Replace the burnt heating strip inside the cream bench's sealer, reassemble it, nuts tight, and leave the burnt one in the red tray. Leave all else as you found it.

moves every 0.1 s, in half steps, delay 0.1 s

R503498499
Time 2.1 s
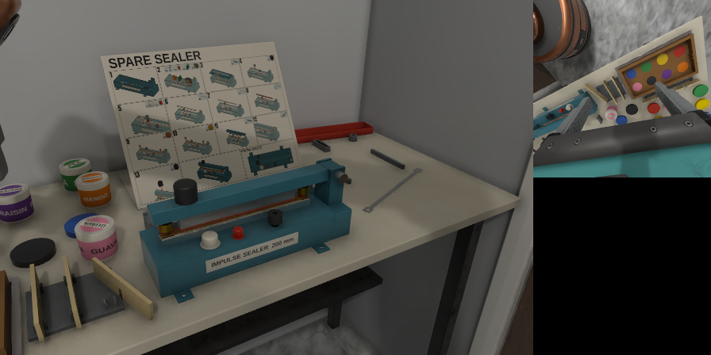C527 R434538327500600500404500473110

R512500503
R527502513500498500500
R553506533500494500500
R582512551500492500500
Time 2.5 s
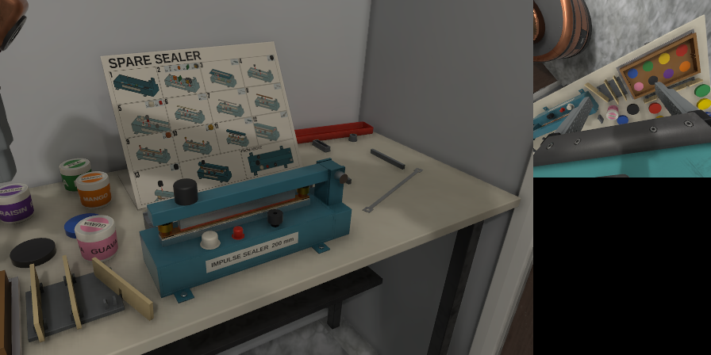C527 R437539328500600500404500472110

R604516566500490500500
R618520573502488501500
R622520577502488501500
R623522576502488501500
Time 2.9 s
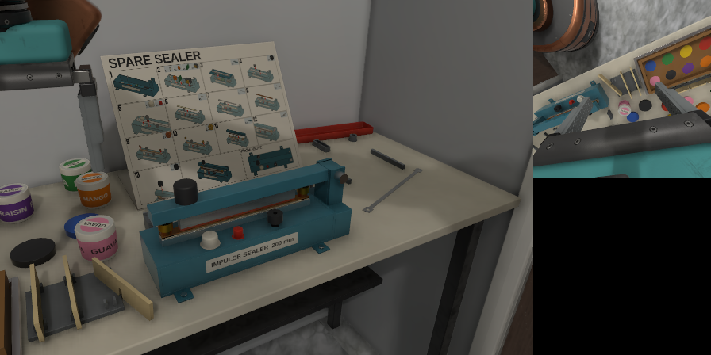C527 R453542339500600499406499466110

R622520577501488498500
R622522577501488498500
R624520578501488498500
R624522578503488499500
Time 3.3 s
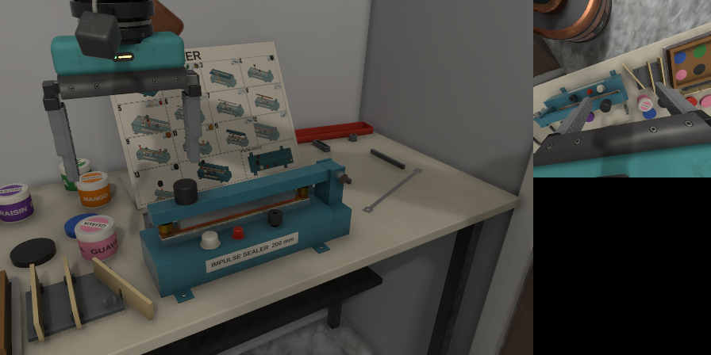C527 R474546353500600499409499460110

R623520576503488499500
R619520576503488499500
R602516565501490498500
R580512550501492498500
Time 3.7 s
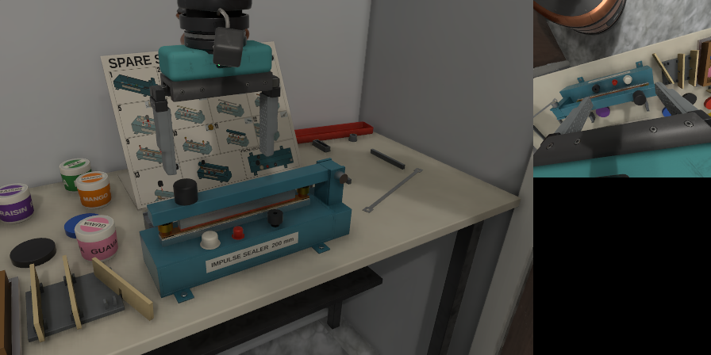C527 R494550366499600500412499453110

R550508531
hold
hold
hold
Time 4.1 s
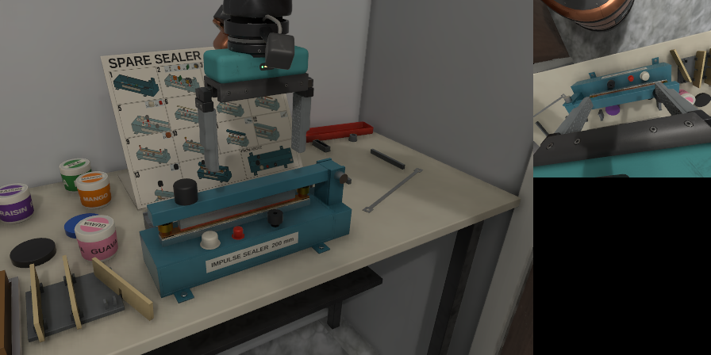C527 R502551371500600500413500451110

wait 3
R504496497
hold
hold
R501496498
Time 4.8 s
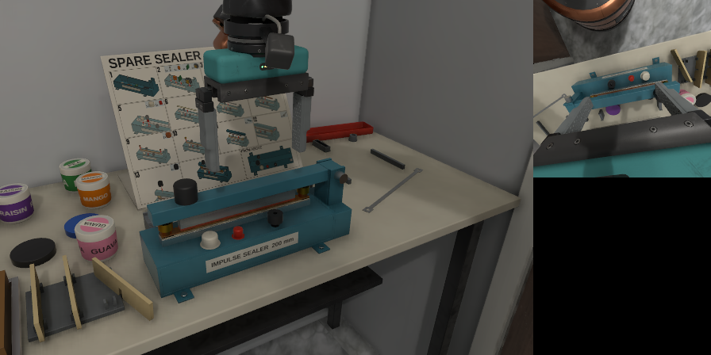C527 R503551371500600500413500451110

hold
hold
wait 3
R513500506500500500460
R526504515500500500460
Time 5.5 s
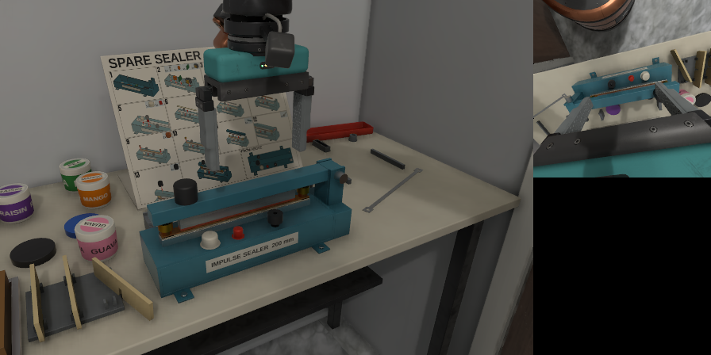C527 R503551371500600500413500451108

R553510533500500500460
R573516547502500501460
R592520558502500501477
R601522562
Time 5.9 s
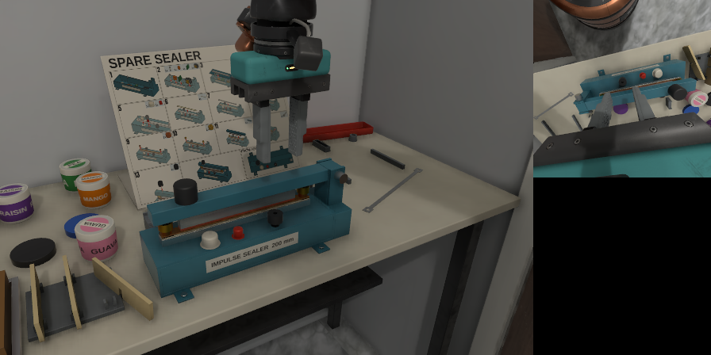C527 R511553377500600500413500451034

R603522563
R597520561
R577516548
R554510535
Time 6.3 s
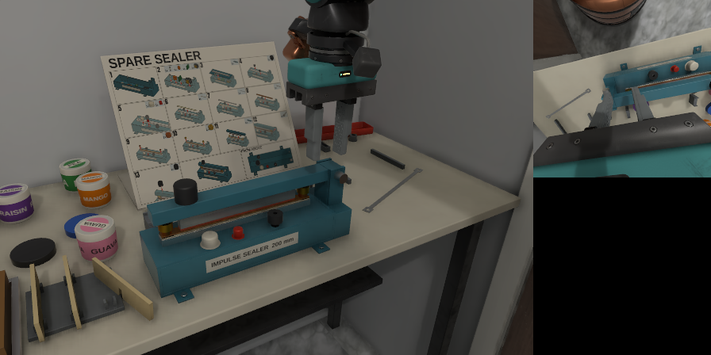C527 R528557388499600500413499451034

R529504518
R513500506
hold
R501498498500502500500
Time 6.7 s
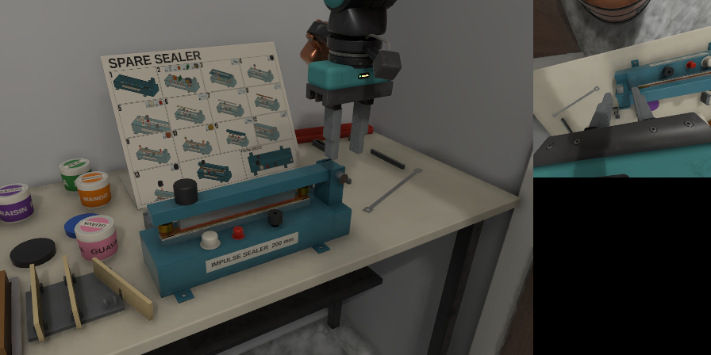C527 R533558392500600500413500451034

hold
hold
hold
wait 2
R502518501
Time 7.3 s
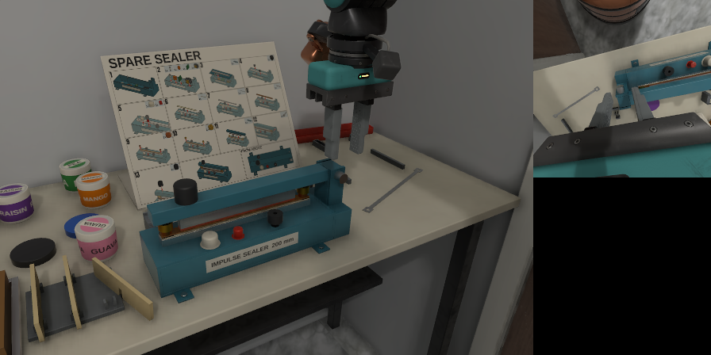C527 R533558392500600500412500452034

R504538506500498500500
R505558507
R504558506
R502544501
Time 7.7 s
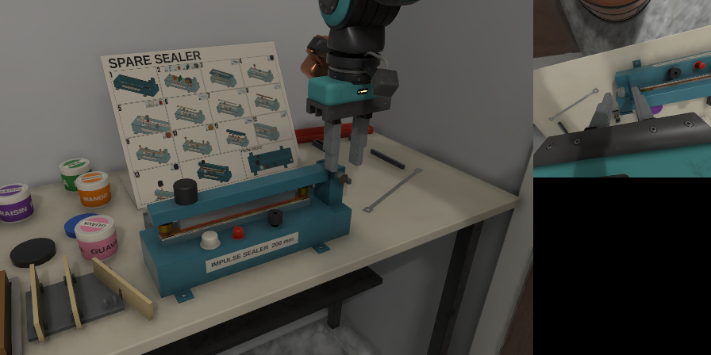C527 R533565393500600500413500451034

R501524498
R501508498
hold
hold
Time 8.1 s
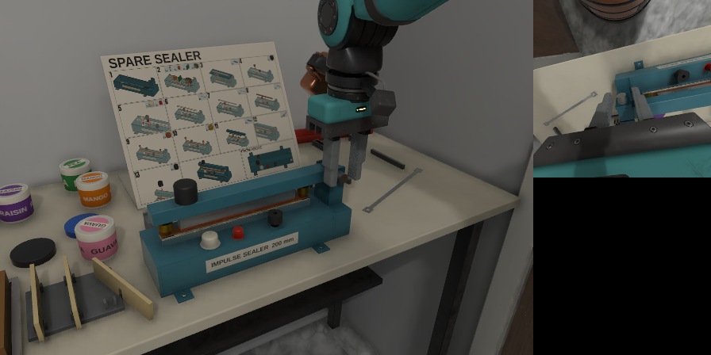C527 R534570393500600500413500451034

R501498498500500500466
hold
hold
hold
hold
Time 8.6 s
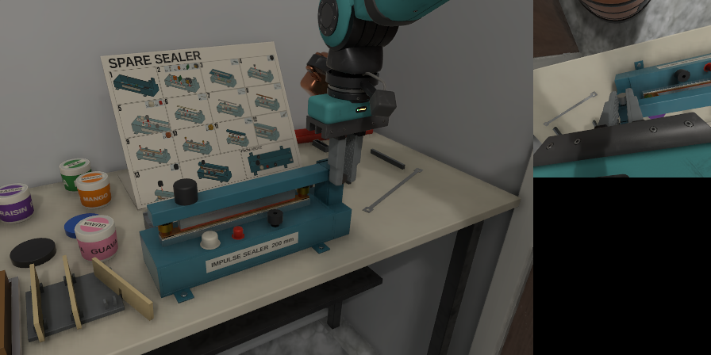C527 R534570393500600500413500451015

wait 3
R506498487
R514498476
R521498461
R525498454
R526498451
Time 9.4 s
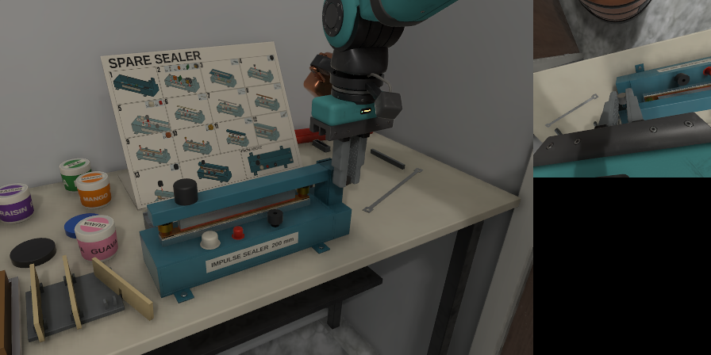C527 R535570390500600500413500451014

R527498453498502499500
R529502463498512499500
R533504478498526499500
R535506497500554500500
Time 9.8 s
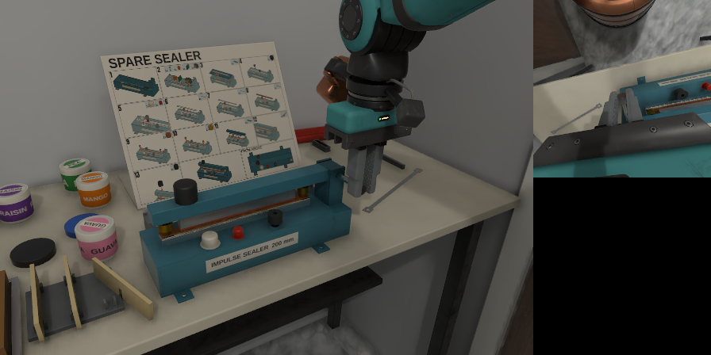C527 R539570383499600500412500452014

R537508511500580500500
R538510518500600500500
R538516523498608499500
R535524528496608500500
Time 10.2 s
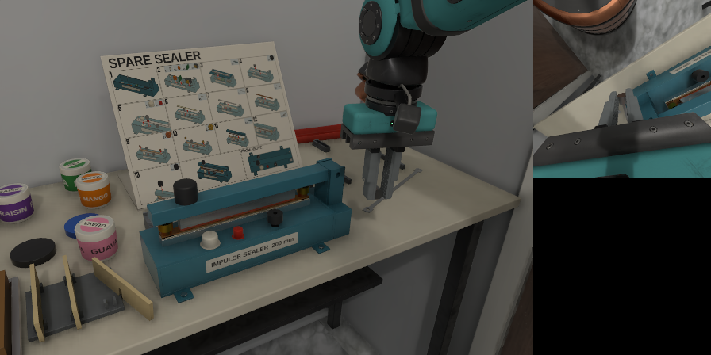C527 R546571384499600500400499491014

R529534532492608503500
R520546532488606505500
R512554530485600508500
R505558522488572505500
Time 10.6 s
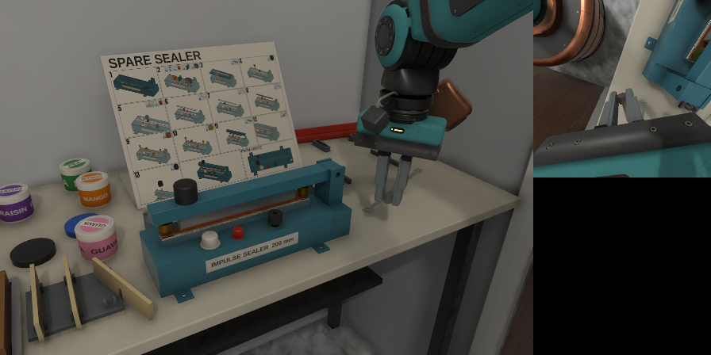C527 R551577389496600497415499553014

R501558516494540504500
R501554507499514502500
R501546503
R501532498
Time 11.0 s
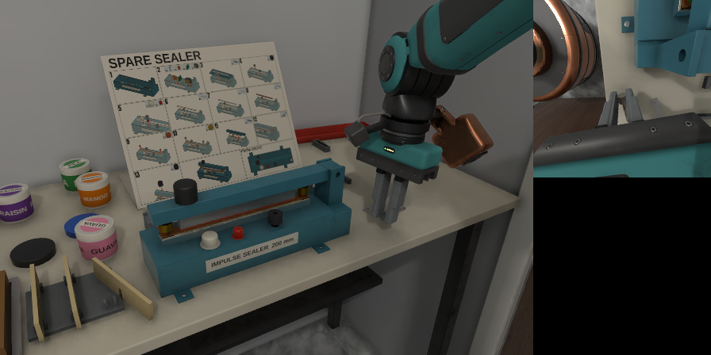C527 R551587393492599493436500577014

R501518498
R500506500
R500500500500500500510
hold
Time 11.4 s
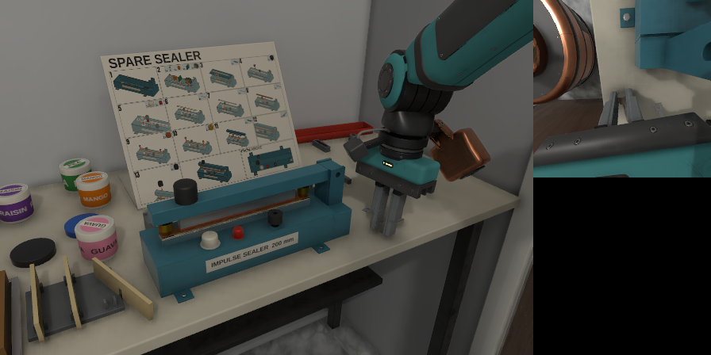C527 R551592393491599493437500577014

hold
hold
hold
R501498498
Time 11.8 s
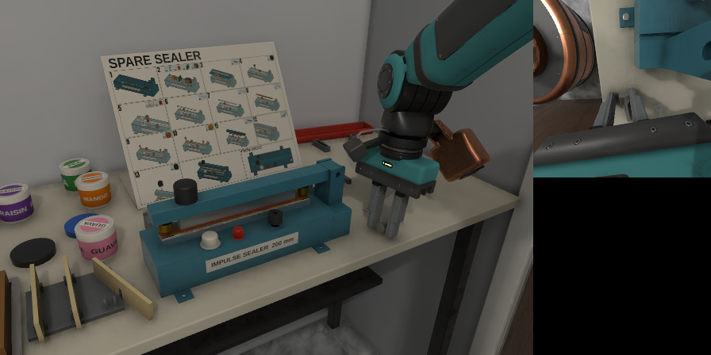C527 R551592393491599493437500577024

hold
hold
R501478498
R497456496
R488432492501504498500
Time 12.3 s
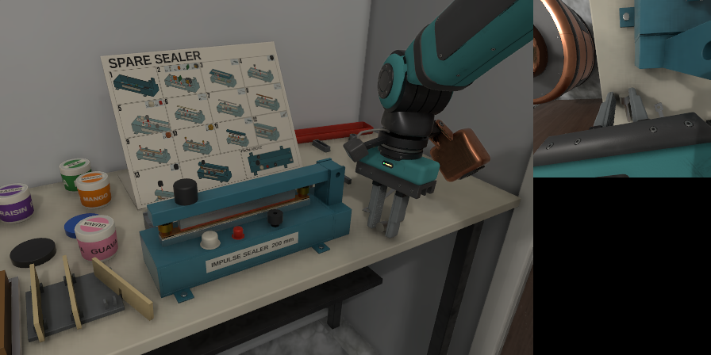C527 R551591393491599493437500577024

R477422484503508495500
R459412474504514491500
R444400464507518490520
R428398461507522490500
